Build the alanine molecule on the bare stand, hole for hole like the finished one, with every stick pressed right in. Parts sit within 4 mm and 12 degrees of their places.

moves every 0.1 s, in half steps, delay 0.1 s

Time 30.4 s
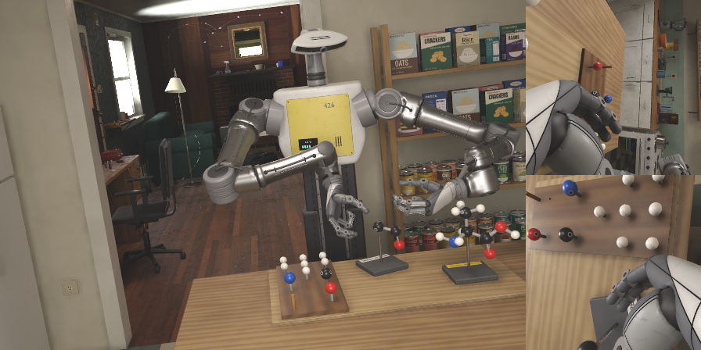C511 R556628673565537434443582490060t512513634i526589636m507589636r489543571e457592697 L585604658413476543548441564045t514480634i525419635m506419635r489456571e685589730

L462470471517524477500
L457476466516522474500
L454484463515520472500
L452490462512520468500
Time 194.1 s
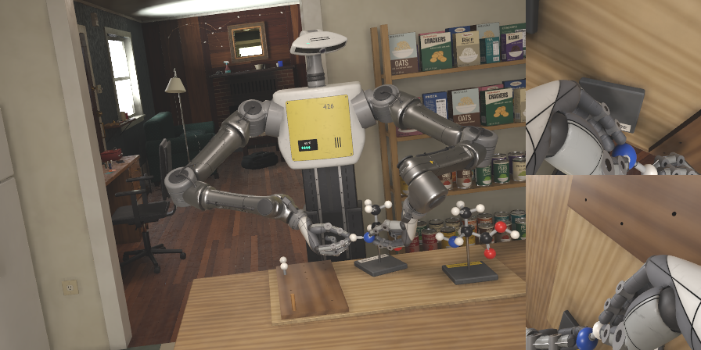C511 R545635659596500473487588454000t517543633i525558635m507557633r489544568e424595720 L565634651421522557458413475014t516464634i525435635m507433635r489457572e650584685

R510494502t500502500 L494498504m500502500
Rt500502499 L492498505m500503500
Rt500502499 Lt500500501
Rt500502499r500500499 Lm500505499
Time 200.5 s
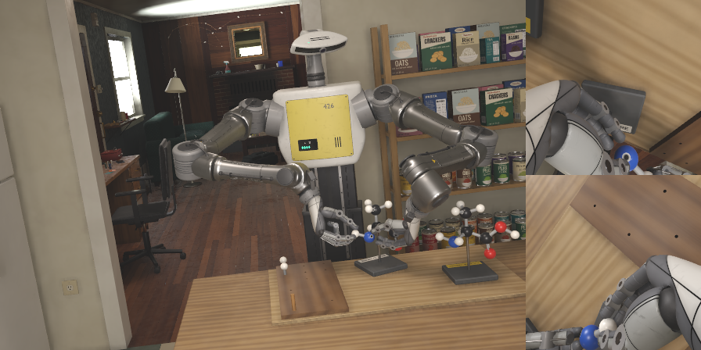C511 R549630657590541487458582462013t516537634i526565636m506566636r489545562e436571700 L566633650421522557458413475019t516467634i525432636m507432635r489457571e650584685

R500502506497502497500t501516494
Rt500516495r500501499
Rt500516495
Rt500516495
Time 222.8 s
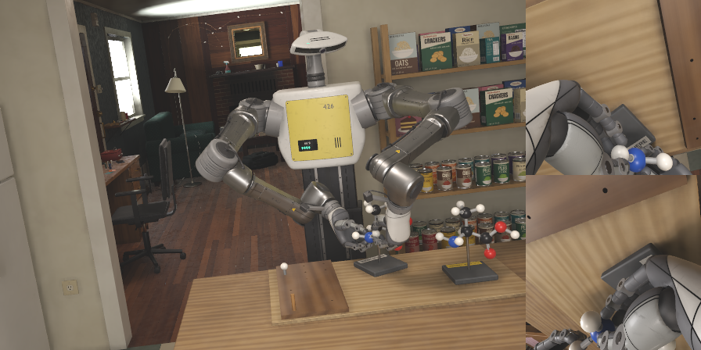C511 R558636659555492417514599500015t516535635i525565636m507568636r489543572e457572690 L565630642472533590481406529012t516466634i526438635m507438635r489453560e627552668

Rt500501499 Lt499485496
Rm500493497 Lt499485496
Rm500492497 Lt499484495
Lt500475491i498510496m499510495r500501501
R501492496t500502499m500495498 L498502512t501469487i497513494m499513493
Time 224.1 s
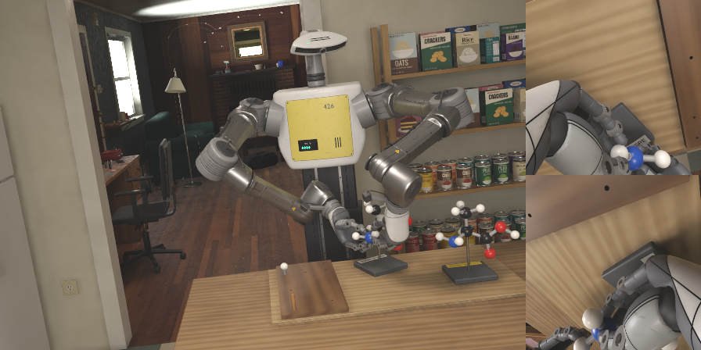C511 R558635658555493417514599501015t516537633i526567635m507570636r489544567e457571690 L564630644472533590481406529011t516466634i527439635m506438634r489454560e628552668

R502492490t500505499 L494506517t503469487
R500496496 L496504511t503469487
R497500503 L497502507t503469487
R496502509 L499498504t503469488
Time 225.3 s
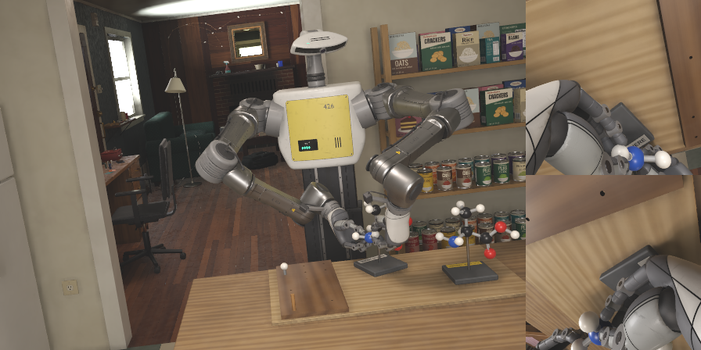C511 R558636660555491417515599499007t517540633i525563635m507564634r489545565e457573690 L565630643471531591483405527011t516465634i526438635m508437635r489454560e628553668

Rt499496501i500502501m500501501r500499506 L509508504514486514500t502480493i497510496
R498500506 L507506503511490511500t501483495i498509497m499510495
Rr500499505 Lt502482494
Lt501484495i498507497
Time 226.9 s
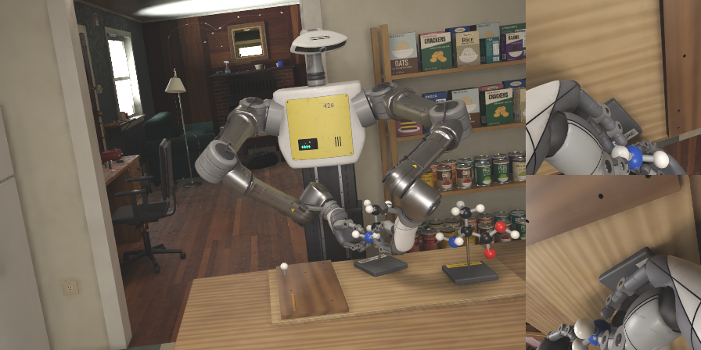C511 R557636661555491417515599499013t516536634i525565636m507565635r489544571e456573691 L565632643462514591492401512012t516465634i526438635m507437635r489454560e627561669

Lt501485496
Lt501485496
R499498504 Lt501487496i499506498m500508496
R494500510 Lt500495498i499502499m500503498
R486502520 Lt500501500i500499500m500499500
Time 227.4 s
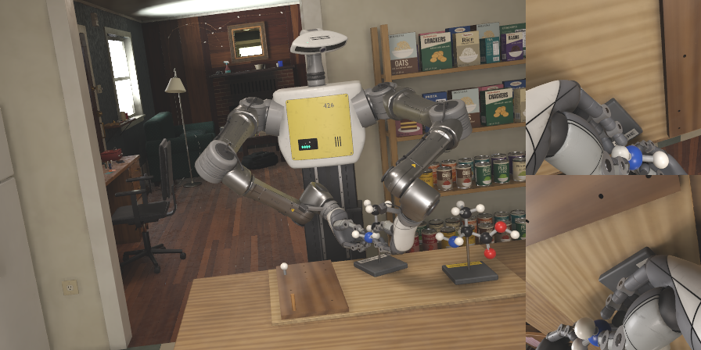C511 R557636661555491417515599499013t516536634i525565636m507565635r489544571e456573691 L565632643462514591492401512012t516465634i526438636m507437635r489454560e627560669

R475502531
R463502540 Lt500501500i500499500m500499500
R447502548 Li500499500m500499500
R429500556 L499498504t500502500i500498500m500498500
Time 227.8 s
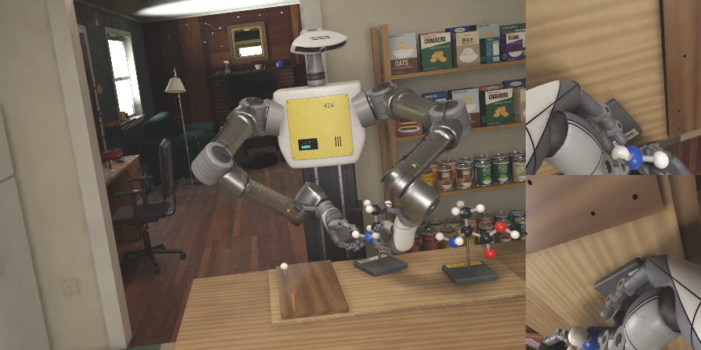C511 R552637666555492417514599500013t516536634i525565636m507565635r489544571e452575693 L565632643462514591492401512015t516467634i526437636m507436635r489454560e627560669

R414498562e424498537 L502496494t499506500i500492500m500492500r500501502
R409498564 L506494483498500499500t499508500i499489500m500489500r500501506
R407500565e401514569 L505490476494500498500t499508500i499489500m500489500r500501506
R407500565e388522590 L499488474491502496500t499504500m500494500r500501506
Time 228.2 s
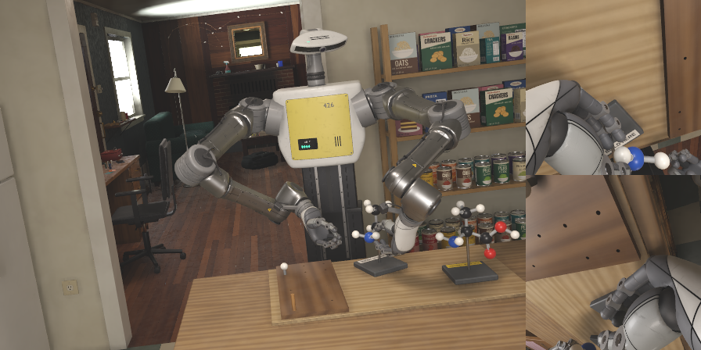C511 R536637678555492417514599500013t516536634i525565636m507565635r489544571e437575700 L566631641462515591492401513027t515472634i526430636m507429635r489455562e625561668

R409498564e390518603 L478490490481502495500t500501500i500497500r500501505
R418498557 L455494513471502493500r500501505
R437498547e433494575 L441496525462504492500
R457500533e449500566 L437500530460504491500
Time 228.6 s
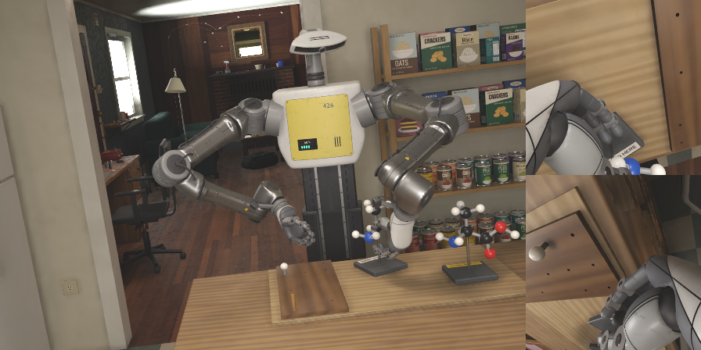C511 R517637691555492417514599500013t516536634i525565636m507565635r489544571e415578720 L562630638464528589488404526037t514476634i525423636m507423635r489456569e625556668

R476500517e468502545 L437502530462502492500
L437502531462502494500
L437502531462502494500e482454497
L436500533462502492500e468456494
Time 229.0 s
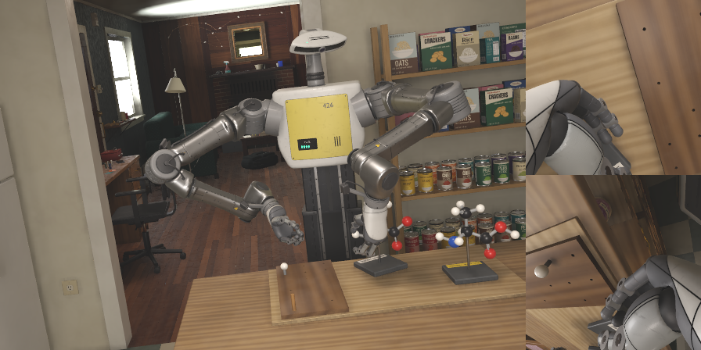C511 R511637696555491417515599499013t516536634i525565636m507565635r489544571e408578729 L548632644469554578484416552037t514476634i525423636m507423635r489456571e626547668

R501498503 L435500535462502492500
L435502535462504492500
L435504535462504492500
L435504535462502494500
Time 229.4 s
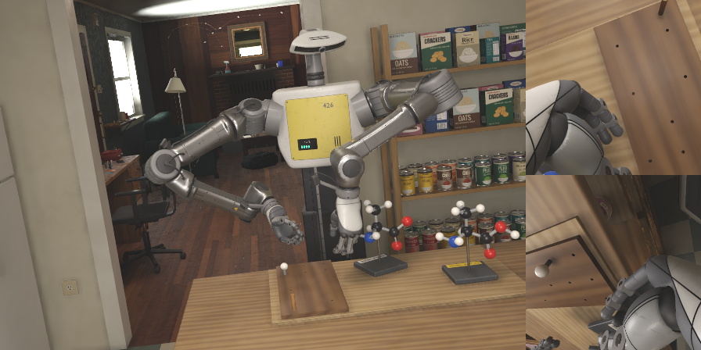C511 R511637696555491417515599499013t516536634i525565636m507565635r489544571e408579729 L535634650475575561481434573037t514476634i525423636m507423635r489456571e618538667

L435504535462502494500
L435504535462502494500
L435502535462504494500e413506497
L436504533462504492500e408504501
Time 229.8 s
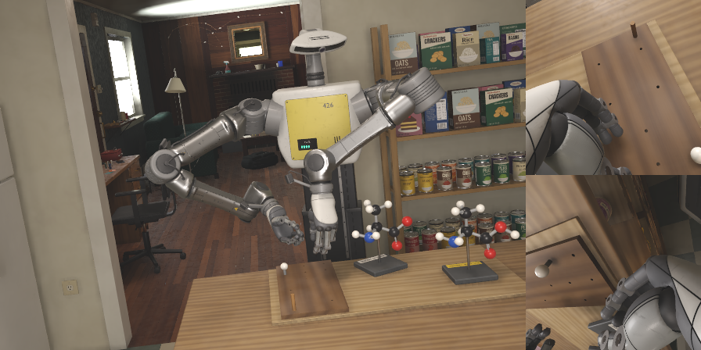C511 R511637695555491417515599499013t516536634i525565636m507565635r489544571e408578729 L521635656481590538480458589037t514476634i525423636m507423635r489456571e605537665

L436506533462502492500e402512505
L438510534462502492500e395520511
L443514532464502493500e400524515
L448522529468502494500e407530520
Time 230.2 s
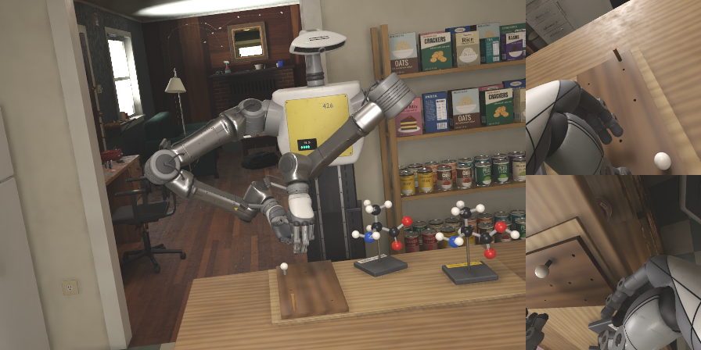C511 R511637695555491417515599499013t516536634i525565636m507565635r489544571e408579729 L507637661487598513480485597037t514476634i525423636m507423635r489456571e584538666

L464528521478502496500
L480530512488502498500e467542507
L494520504e494538500
hold
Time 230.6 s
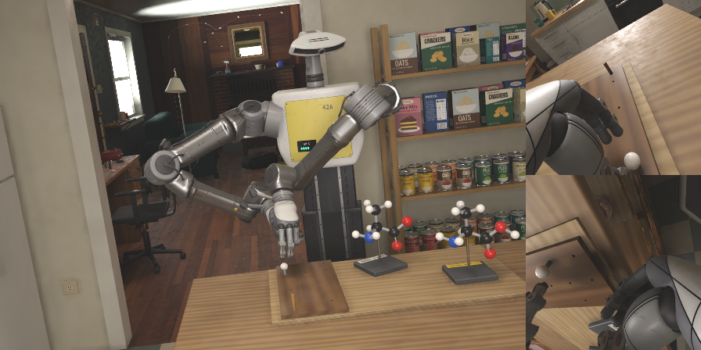C511 R510637695555491417515599499013t516536634i525565636m507565635r489544571e408579729 L498643665491600496482502598037t514476634i525423636m507423635r489456571e570545670

L504500501499500502500
L501496503
Lt500498500i500502500m500501500
L502510501t501495500i500505500m500505500e503522499
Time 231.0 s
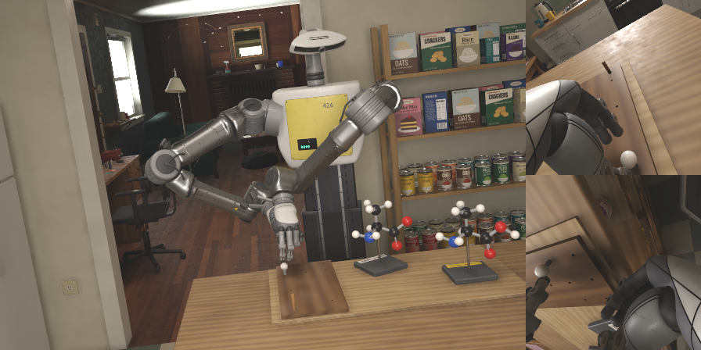C511 R511637695555491417515599499013t516536634i525565636m507565635r489544571e408579729 L498644665491599495482503598037t514476634i525423636m507423635r489456571e570548669

L503524499t501495500i500506500e514548497
L503530499t501495500i500506500m500505500e516558498
L501526498t501496500i500506500m500505500e508550501
L500514500t501496500i500506500m500505500e504528501
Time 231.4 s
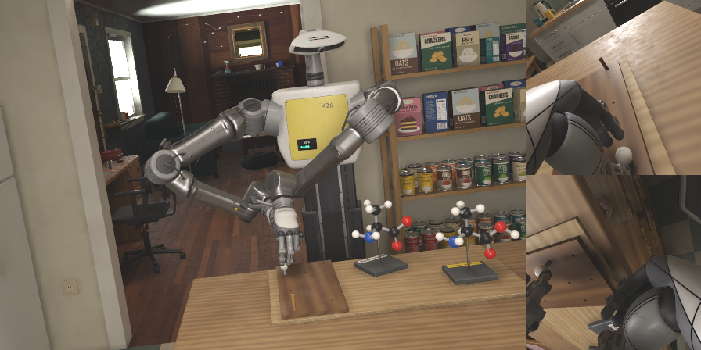C511 R511637695555491417515599499013t516536634i525565636m507565635r489544571e408579729 L498648664491599496482503598026t515471634i525429636m507428635r489456571e572555669

Lt501496500i500506500m500505500e502512501
L504500501t501496500i500506500m500505500
Lt501496500i500506500m500505500
Lt500501500i500502499m500505500
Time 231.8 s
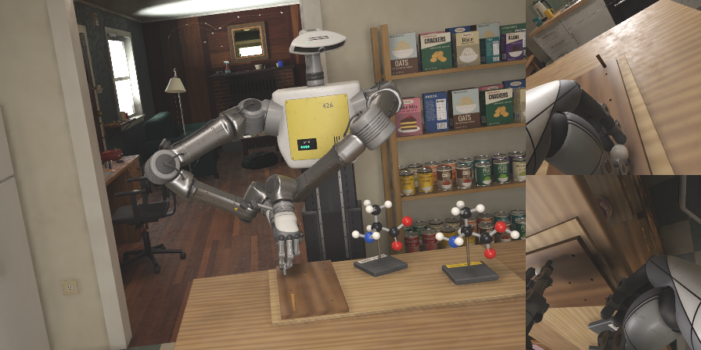C511 R511637696555491417515599499013t516536634i525565636m507565635r489544571e408579729 L498650664491599495482503598016t516467634i526435636m507434635r489456571e573559669

Lt500497499i500503499m500501499
Lt501490497i499505498m500502498r500500498
Lt501486496m500502498r500500497
Lt501488497i499505498m500504498r500500497
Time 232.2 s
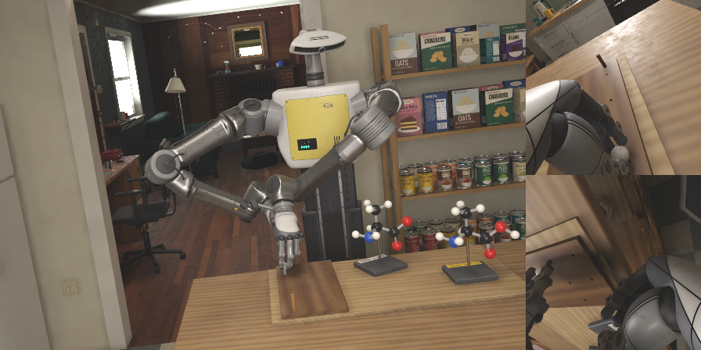C511 R511637695555491417515599499013t516536634i525565636m507565635r489544571e408579729 L498650664491599496482503598014t516467634i526438636m507436635r489456571e573559669

Lt501489497i499506498r500500497
Lt501490497m500505498r500500497
Lt501489497i498507498r500500497
L501492503t501489497r500500497
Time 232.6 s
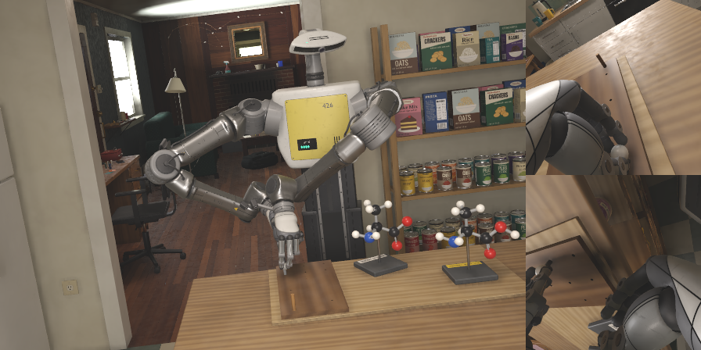C511 R511637695555491417515599499013t516536634i525565636m507565635r489544571e408579729 L498650664491599496482503598013t516465634i526437636m507436635r489456567e573559669

L501482503t501489497r500499497e507506498
L502476501t501488497r500499497e510502497
L504472501t501488497r500499497
L508458501503498503500t501488496r500499498
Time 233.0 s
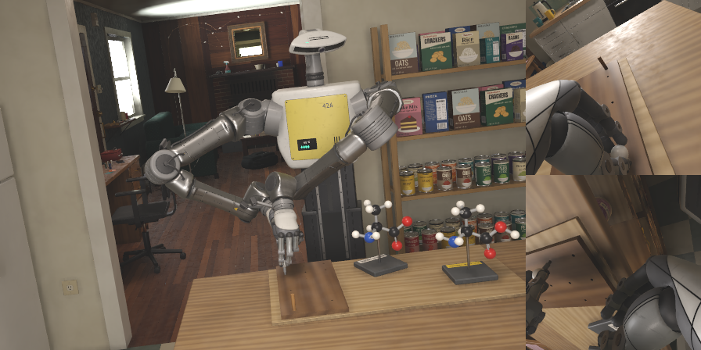C511 R511637695555491417515599499013t516536634i525565636m507565635r489544571e408579729 L498648664491599496482503598013t516465634i526437636m507436635r489455563e574559669

L516444504507496505500t501488496i499508497
L528430504514494509500t501487496m499505498r500499499
L540420502518490513500t501487496m499506498e573452483
L548416503523488517500t501486496e586448488
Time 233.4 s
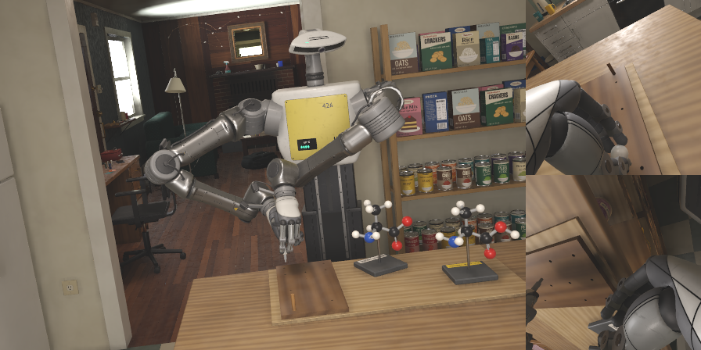C511 R511637695555491417515599499013t516536634i525565636m507565635r489544571e408579729 L501637665487599500479497598013t516465634i526438636m507436635r489454561e581553667

L550418504527486519500t501486496e598454490
L552420505527486519500t501486496e602460496
L554422505527486519500t501486496e602462503
L555428506529486520500t501486496
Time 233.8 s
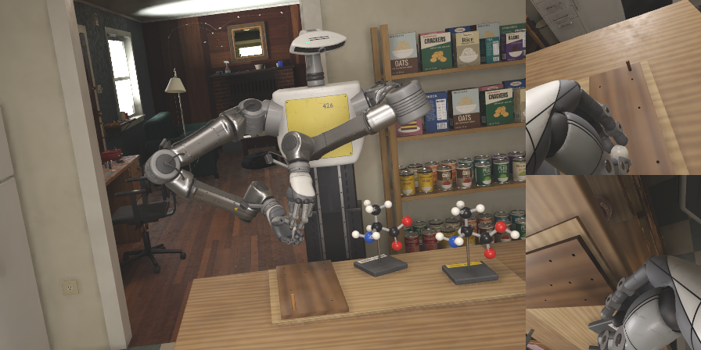C511 R511637695555491417515599499013t516536634i525565636m507565635r489544571e408579729 L510620666473595515472477593012t516465634i526438636m506436635r489454560e601543665

L555434506529486520500t501486496
L559446508529486520500t501486496m500506497
L559450508529486520500t501486496
R506496500503498499500 L559458508528486521500t501486496
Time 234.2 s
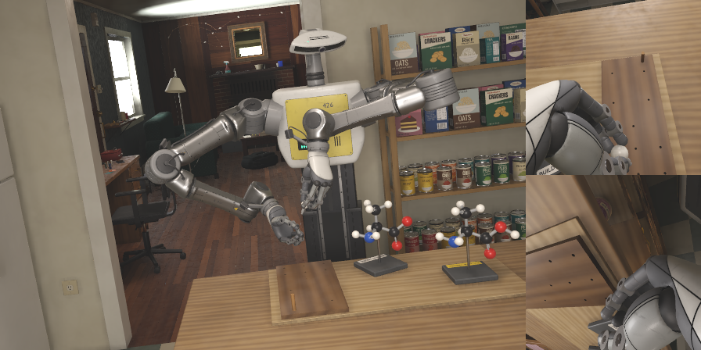C511 R511637695555491417515599499013t516536634i525565636m507565635r489544571e408578729 L521606667457585530468455583012t516465634i526438636m506436635r489454560e622537668

R513492499508494497500 L560464510530486522500t501486496
R521488495514490492500 L560472510531486520500t501486496
R526484493518486487500 L562476511531486520500t501486496e590496545
R533480491525482486500 L561482513528486521500t501486496e584498549
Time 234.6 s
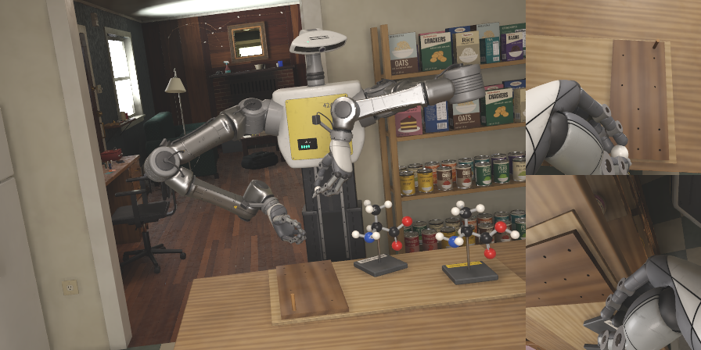C511 R513636695558494419517598505013t516536634i525565636m507565635r489544571e408575728 L532597670442570541468434568012t516465634i526438635m506436635r489454560e642536675

R536476490528482487500 L559486514528486521500t501486496
R539472487532482489500 L560490512529486520500t501486496
R541474488534484489500 L561492513529486520500t501486496
R543472489535486492500 L561496513528486521500t501486496
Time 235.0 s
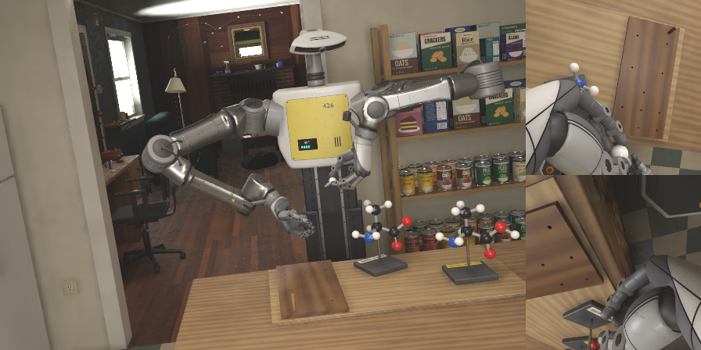C511 R521632693567503426525593527013t516536634i525565636m507565635r489544571e408565724 L544594672428551546473417550012t516465634i526438635m506436635r489454560e660536686

R545470489534488494500 L561500513530486522500t501486496
R545468489536490496500 L562504511529486520500t501486496
R545468487537490499500 L563508509529486520500t501486496
R547464488537492499500 L562512506528486521500t501486496
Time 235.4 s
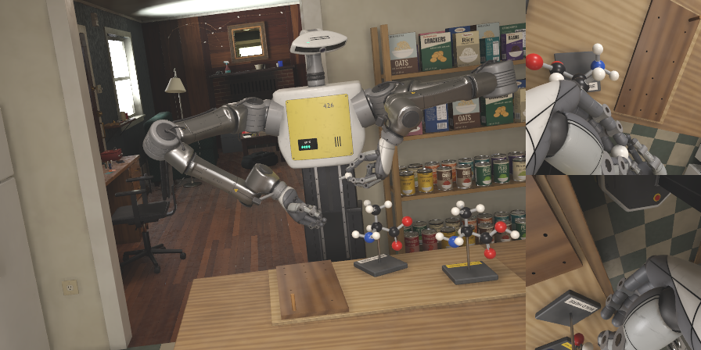C511 R530627690574518435526581552013t516536634i525565636m507565635r489544571e414553714 L557593674416529546483406528012t516465634i526438636m506436635r489454560e674538699

R552460488537494499500 L562516505528486521500t501486496
R556454487536494501500 L562520505527486519500t501486496
R561448487535494503500 L564524501527486519500t501486496
R564446488536496505500 L565532497528488521500t501486496
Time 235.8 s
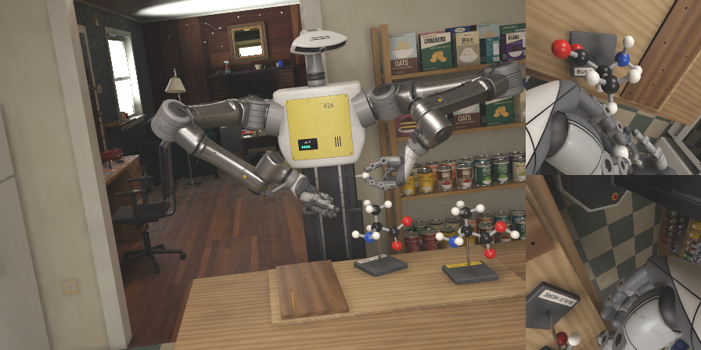C511 R542619688577534446523564574013t516536634i525565636m507565635r489544571e427537704 L570595675409507540496400507012t516465634i526438635m506436635r489454560e682540711

R565448486536496505500 L567538493528488521500t501486496
R565452480535496505500 L568546490527488519500t501486496
R567456476535496505500 L565552486525486518500t501486496m500505498
R568464473536494507500 L564558484525486518500t501486496
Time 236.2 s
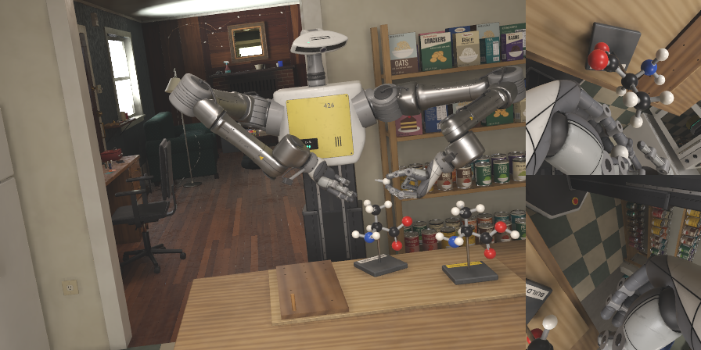C511 R556609685577550460518543589013t516536634i525565636m507565635r489544571e446520696 L584603672406485530511401487012t516465634i526438636m506436635r489454560e687546717

R571472465536494507500 L565562480525488518500t501486496e502570505
R573484455533494508500 L566564478525488518500t501486495i498508497e502590511
R574496447531496508500 L566566478525488518500t501486495e498602516
R574510441529494509500 L555570478523488517500t501486495e490612515
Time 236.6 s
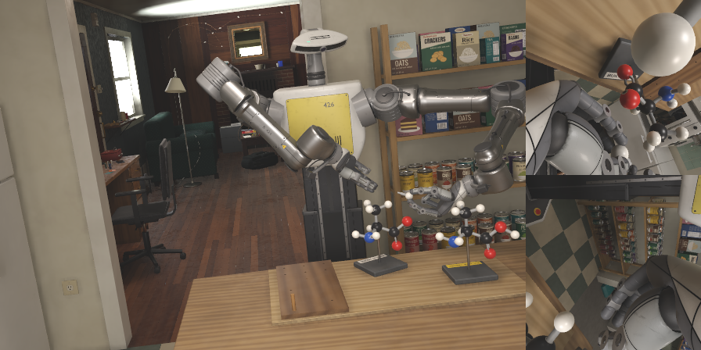C511 R571604677574563478513519597013t516536634i525565636m507565635r489544571e469513691 L599615667407468516527408471012t516465634i526438635m506436635r489454560e688559719

R572522435527494508500 L541574477520490514500t501486496e480616514
R555538446523496507500e592594477 L520572480514492509500t501486496e472608506
R532548461515498506500e551606479 L502560484507494505500t501486496e470586499
R503548480507498503500e514592486 L489544489503498503500t501486496e471568497
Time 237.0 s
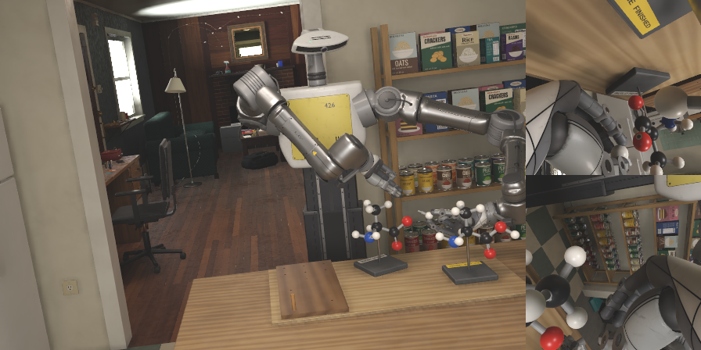C511 R586609665570571496508498600013t516536634i525565636m507565635r489544571e493525686 L609630662410457504538416460012t516465634i526438635m506436635r489454560e685581723

R485540494e491568490 L486530492t501486496e475554499
R480528501e481546493 L490516498t501486496e484534498
R482520502e482532497 Lt501486496
R489510502 Lt501486496
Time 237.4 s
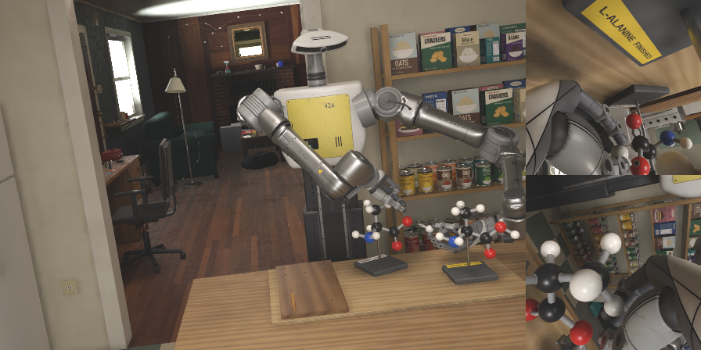C511 R585618662569572499506495600013t516536634i525565636m507565635r489544571e492539684 L607638659411455503540418460012t516465634i526438635m506436635r489454560e680592723

Lt501486496
R499500502 Lt501486496
Lt500486496
Lt500486496
